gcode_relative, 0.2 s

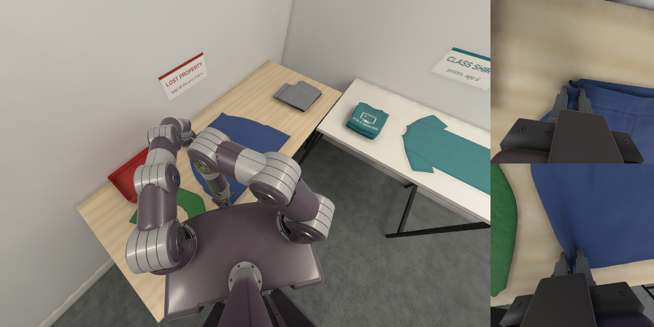R 247 47 775, 0 0 -100, 63 -78 0, 18. L 637 221 778, 20 16 -97, 62 -78 0, 20. Base. Camera 6 -11 1600, 47 -9 -88, -18 -98 0

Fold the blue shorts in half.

T1 G91 G1 X2.0 Y-2.8 Z0.1 A0.0 B0.0 C0.0 S12.0
T2 G91 G1 X1.8 Y-2.0 Z-0.1 A0.0 B0.0 C0.0 S12.1
